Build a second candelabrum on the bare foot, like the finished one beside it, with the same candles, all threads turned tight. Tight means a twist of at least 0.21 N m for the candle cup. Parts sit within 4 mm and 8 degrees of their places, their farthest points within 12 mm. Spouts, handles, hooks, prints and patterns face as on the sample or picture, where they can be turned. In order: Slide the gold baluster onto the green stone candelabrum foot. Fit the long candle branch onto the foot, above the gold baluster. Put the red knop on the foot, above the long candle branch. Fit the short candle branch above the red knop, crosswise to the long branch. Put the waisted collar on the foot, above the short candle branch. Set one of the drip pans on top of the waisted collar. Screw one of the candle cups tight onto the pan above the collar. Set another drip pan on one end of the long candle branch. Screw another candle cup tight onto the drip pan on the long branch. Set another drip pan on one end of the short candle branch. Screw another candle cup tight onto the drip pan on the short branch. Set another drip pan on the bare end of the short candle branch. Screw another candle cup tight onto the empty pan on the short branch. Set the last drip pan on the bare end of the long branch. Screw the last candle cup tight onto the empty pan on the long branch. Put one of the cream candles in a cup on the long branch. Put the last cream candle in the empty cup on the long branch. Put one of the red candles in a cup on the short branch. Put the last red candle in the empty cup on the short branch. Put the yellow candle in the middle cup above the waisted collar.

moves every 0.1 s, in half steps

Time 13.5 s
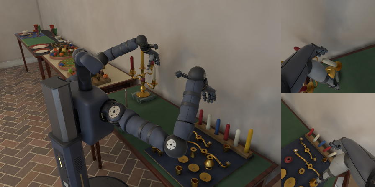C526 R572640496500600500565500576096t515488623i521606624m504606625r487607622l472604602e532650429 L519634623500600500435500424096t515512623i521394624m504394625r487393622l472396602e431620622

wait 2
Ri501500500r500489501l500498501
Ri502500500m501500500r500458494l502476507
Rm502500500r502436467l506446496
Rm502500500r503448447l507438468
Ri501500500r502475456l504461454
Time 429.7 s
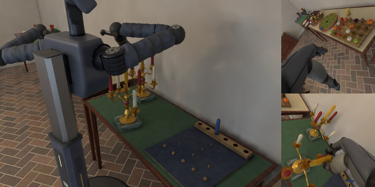C526 R474607575499600496544504590014t516530624i524558625m505560625r490542556l478542551e541561527 L339615642500600500519500402096t515512623i521394624m504394625r487393622l472396602e304591551

R490506501501498502500
R498502501
hold
hold
R498506501502500499500
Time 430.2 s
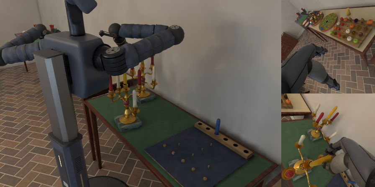C526 R473608575498600497543504590014t516530624i524558625m505560625r490542556l478542551e540561528 L340615641500600500519500402096t515512623i521394624m504394625r487393622l472396602e304591551

R500512503503500497500
R501512502
R500510500t500515495i498492497m501491496
R500508500
R500508500
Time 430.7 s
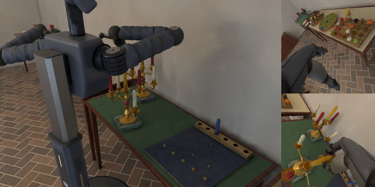C526 R473611576499600498543502590014t515530624i523558625m507560625r490542556l478542551e540563529 L340615641500600500519500402096t515512623i521394624m504394625r487393622l472396602e304591551

R500508500
R500508500
R500506500
hold
hold
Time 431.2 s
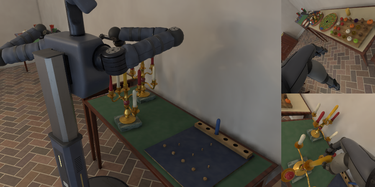C526 R473612576499600498543502590014t515530624i523558625m507560625r490542556l478542551e540564529 L340615641500600500519500402096t515512623i521394624m504394625r487393622l472396602e304591551

R502508499t502524492i498489496m499488495
R502516499502500499500t503530488i498486494m498485492
R500524497
R499528498i497486494
R500530500
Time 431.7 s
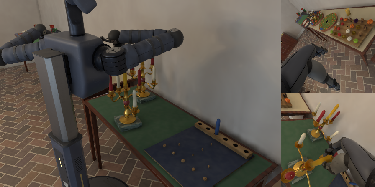C526 R473616576500600499543501590012t515531624i524557625m505559625r490542556l478542551e540566530 L340615641500600500519500402096t515512623i521394624m504394625r487393622l472396602e304591551

R502528499
R502520499
hold
hold
hold
R503508500t503522492i498489496m500488495
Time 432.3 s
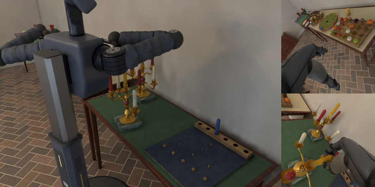C526 R472617576500600500543500590012t515531624i523557625m505559625r490542556l478542551e540567530 L339615641500600500519500402096t515512623i521394624m504394625r487393622l472396602e304591551

R503504500t501508498i499496499m500496499
R503502500t500499500i500501500m500501500
Rt500498500i500502500m500502500
R502504499t500497500i500503500m500503500
Rt500497500i500504500m500504500
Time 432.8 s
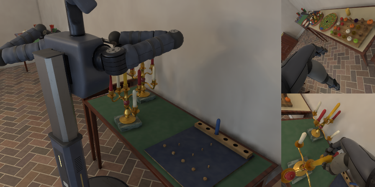C526 R473617576500600499543501590018t515528624i524559625m505562625r490542556l478542551e540567530 L340615641500600500519500402096t515512623i521394624m504394625r487393622l472396602e304591551

hold
Rt500499500
R500498500t500498500i500507500m501504500r500500503l501498502
R500488500t500490500i500515500m501513500r500499504l500499503
R500476500t500483500i500521500m501519500r500498507l501498506
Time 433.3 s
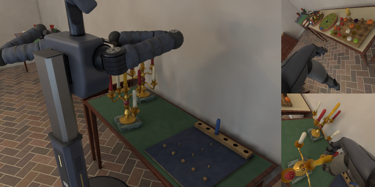C526 R473617576500600499543501590030t515524624i524568625m505569625r490542558l478540553e540567530 L340615641500600500519500402096t515512623i521394624m504394625r487393622l472396602e304591551

R500462500r500500504e498470494
R500448500r500500504l500500503
R500430497r500500502l500500502
R500416494l500500502
R499406483r500500502e493428470
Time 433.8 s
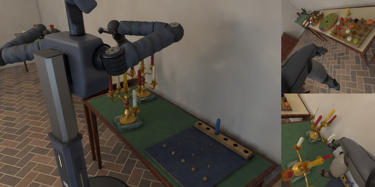C526 R473601575500600499543501590060t515509624i524584625m506584625r490541564l478540558e539557527 L340615641500600500519500402096t515512623i521394624m504394625r487393622l472396602e304591551

R497410469r500500502e492418457
R498458454e502454462
R500514448498500501500r500499501e510494475
R502532459
R503524476500500500500
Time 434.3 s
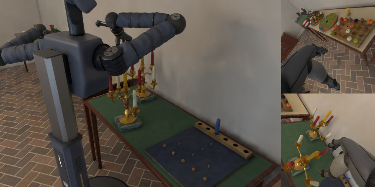C526 R473593564500600499543501590060t515509624i524584625m506584625r490540566l478540559e540547519 L340615641500600500519500402096t515512623i521394624m504394625r487393622l472396602e304591551

R499512490
R497504497
hold
R500500500
hold
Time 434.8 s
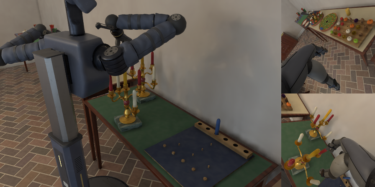C526 R472594563500600499543501590060t515509624i524584625m506584625r490540566l479540559e540547519 L339615641500600500519500402096t515512623i521394624m504394625r487393622l472396602e304591551

hold
hold
hold
hold
hold
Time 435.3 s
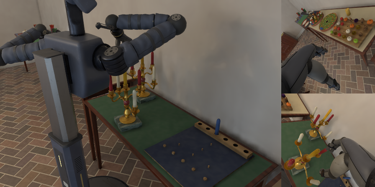C526 R472594563500600499543501590060t515509624i524584625m506584625r490540566l479540559e540547519 L340615641500600500519500402096t515512623i521394624m504394625r487393622l472396602e304591551

hold
hold
hold
hold
hold
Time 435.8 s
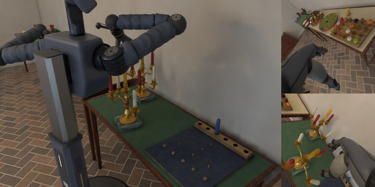C526 R473594563500600499543501590060t515509624i524584625m506584625r490540566l479540559e540547519 L340615641500600500519500402096t515512623i521394624m504394625r487393622l472396602e305591551

done
